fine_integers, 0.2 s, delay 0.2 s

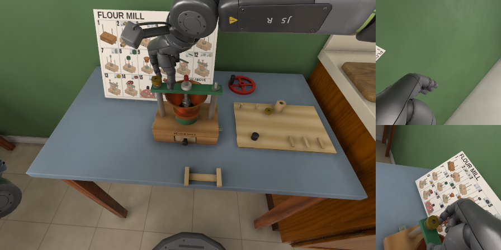R 501 92 1004, 0 1 -100, 77 64 0, 23, tips 15 22 125, 15 76 126, 7 44 74, -10 41 65, -22 39 59. L 309 442 1122, 0 0 100, -97 -26 0, 96, tips 15 11 123, 21 -104 125, 4 -105 125, -12 -105 122, -28 -103 103. Base. Head 4 45. Camera 133 8 1291, 61 4 -79, 6 -100 -1
50131,9198,100377,-13386,-28372,-116,2312,1510,2154,12468,1455,7572,12568,660,4361,7389,-1031,4126,6519,-2153,3931,5872,30919,44151,112169,2,20,18344,9600,1503,1077,12347,2060,-10383,12458,359,-10464,12475,-1211,-10503,12168,-2812,-10313,10296,0,0,0,618,7845

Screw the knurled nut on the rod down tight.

48273,8437,100340,-13412,-28355,-104,2013,1528,2168,12421,1524,6957,12567,658,4364,7403,-1032,4029,6550,-2092,3940,5943,30933,44127,112179,-12,14,18343,9600,1534,1060,12352,2094,-10416,12427,361,-10522,12497,-1206,-10498,12172,-2800,-10295,10365,-1,-15,-1,620,7847
